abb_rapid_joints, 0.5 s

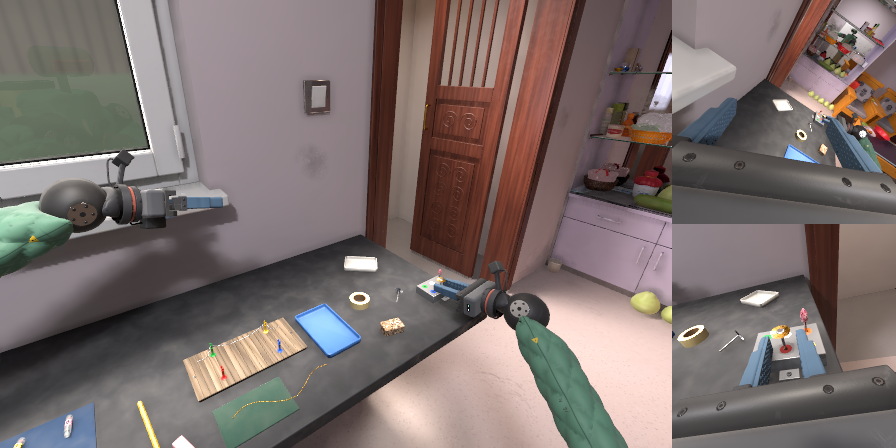R joints 34 16 -23 91 -108 46 -39, 940 -33 34, 56 81 -18, 82 -57 0, 30. L joints -14 77 28 125 -98 33 21, 692 479 302, 86 -44 -26, -38 -89 27, 110. Torso joints 521. Camera 148 30 554, 87 26 -42, 28 -96 0
T_ROB_R: MoveAbsJ [33.5,16.5,-22.9,90.8,-107.8,46.3,-39.4], vmax, fine, tool0;
T_ROB_R: g_MoveTo 30.1;
T_ROB_L: MoveAbsJ [-13.8,77.3,28.2,125.3,-98.2,33.1,21.4], vmax, fine, tool0;
T_ROB_L: g_MoveTo 110.0;
Set_torso [521.1];

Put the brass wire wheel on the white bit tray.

T_ROB_R: MoveAbsJ [33.6,16.2,-22.6,91.0,-108.2,46.8,-39.2], vmax, fine, tool0;
T_ROB_R: g_MoveTo 0.1;
